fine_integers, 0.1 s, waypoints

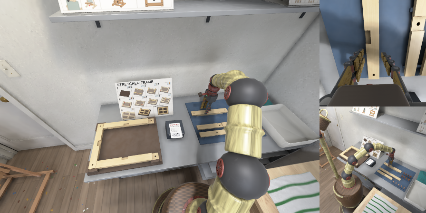R 687 -174 867, -1 0 -100, -99 -12 1, 50. Base. Camera 58 189 1614, 66 0 -75, -1 -100 0
68687,-17368,86708,23464,-20818,-90,4963,0,0,0

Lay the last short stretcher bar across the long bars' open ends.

68627,-17401,84423,23513,-20751,32,4963,49,3,0
